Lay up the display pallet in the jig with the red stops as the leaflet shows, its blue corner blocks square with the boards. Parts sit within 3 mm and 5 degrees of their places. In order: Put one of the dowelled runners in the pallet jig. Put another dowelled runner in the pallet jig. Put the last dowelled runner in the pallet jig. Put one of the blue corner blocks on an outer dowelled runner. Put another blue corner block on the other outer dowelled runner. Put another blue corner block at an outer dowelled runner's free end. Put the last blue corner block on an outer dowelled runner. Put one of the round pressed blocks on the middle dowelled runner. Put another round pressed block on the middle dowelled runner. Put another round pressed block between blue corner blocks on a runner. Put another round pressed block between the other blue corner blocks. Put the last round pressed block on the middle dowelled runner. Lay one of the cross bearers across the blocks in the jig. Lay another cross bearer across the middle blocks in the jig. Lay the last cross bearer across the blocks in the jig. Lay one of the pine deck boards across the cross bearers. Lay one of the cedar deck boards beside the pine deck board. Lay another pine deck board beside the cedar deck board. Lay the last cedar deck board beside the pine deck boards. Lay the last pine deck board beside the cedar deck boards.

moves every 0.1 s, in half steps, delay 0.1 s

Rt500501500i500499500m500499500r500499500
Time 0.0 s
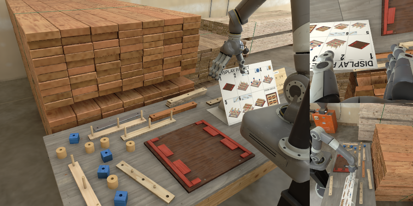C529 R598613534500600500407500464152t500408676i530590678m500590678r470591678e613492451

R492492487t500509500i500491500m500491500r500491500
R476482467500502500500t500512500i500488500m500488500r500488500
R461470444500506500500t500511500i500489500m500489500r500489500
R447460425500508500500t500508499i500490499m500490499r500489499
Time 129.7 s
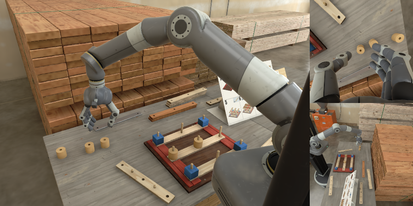C529 R438642455497600499400497500056t500460676i530538678m500539678r470538678e521537411

R444562501503508502500
R469562503
R486552503
R498530503501500503500
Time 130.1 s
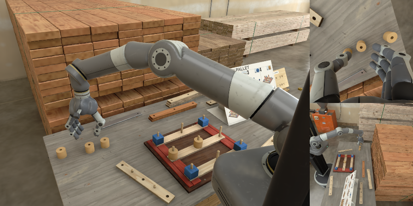C529 R425652454497600500400497507056t500460676i530538678m500539678r470538678e510556409

R502510501
R502500501
hold
hold
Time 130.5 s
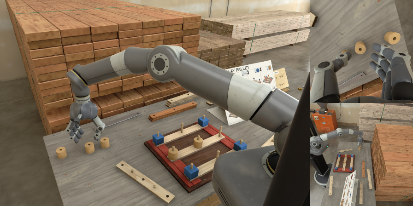C529 R424657455496600500400496507056t500460676i530538678m500539678r470538678e510559409

R501514498
R502534497
R502546497
R501548498500502500500
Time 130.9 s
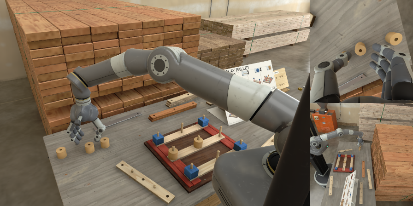C529 R425661454496600500400496507056t500460676i530538678m500539678r470538678e510560410

R500540500
R501532498
R500516500
hold
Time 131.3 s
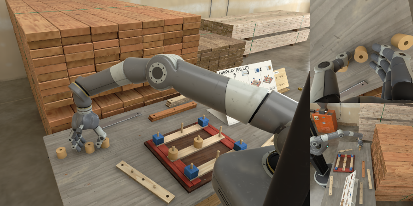C529 R425670454496600500400496508056t500460676i530538678m500539678r470538678e509566410

hold
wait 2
Rt500507500i500493500m500493500r500494500
Rt500512500i500488500m500487500r500489500
Rt500512500i500488500m500487500r500489501
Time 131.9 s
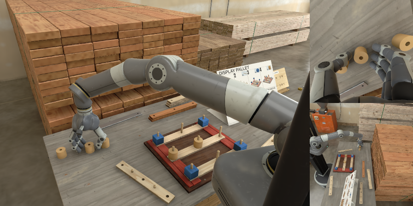C529 R425671454496600500400496508054t500461676i530537678m500538678r470537678e509566410

Rt500512500i500488500m500487500r500489501
Rt500503499i500499500m500498499r500500499
Rt500509496i500498498m500495497r500498498
Rt500516494i500496498m500490496r500496498
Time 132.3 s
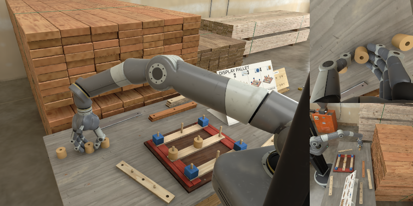C529 R425671454496600500400496508036t500470677i530524678m500529680r470525679e509566410

Rt500518493i500493497m500487496r500493498
R500492500t500517494i500493498m500484496r500493498
R500472500i500494499m500481495r500494499
R503448499t500514496m500479495
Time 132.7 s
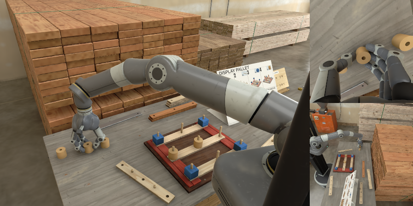C529 R425671454496600500400496508034t500475674i530520676m500532679r470522676e509566410

R509422501m500478494
R520406506t500514496
R543402512500502500500i500498500m500476494r500498500
R569416516
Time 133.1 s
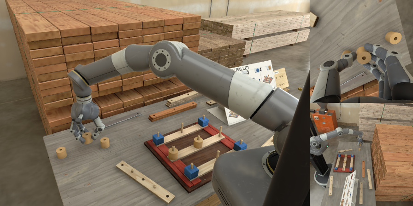C529 R427655455495600501400495508034t500476674i530516675m500533679r470517676e512553410

R592444521498504499500
R606470526498504499500t500515495
R613488526498504499500
R616496526500506500500
